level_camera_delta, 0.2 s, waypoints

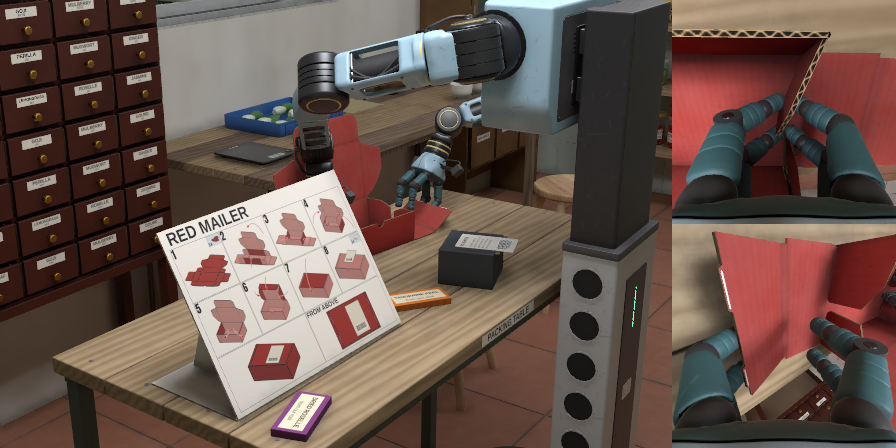R 172 706 2131, -40 83 -39, -60 -55 -58, 49, tips 18 -33 131, 19 33 131, -19 33 131, -19 -33 131. L -23 719 1909, 12 98 -13, -72 0 -69, 0, tips 19 9 131, 19 -6 131, -19 -6 130, -19 8 130. Base. Camera 739, 0 33 94, 100 1 0

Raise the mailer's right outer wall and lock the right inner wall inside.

R464435469480499532501t500500500i500500500m500500500r500500500 L502510499499500498500t500490496i500511494m500511496r500487495 B500500500
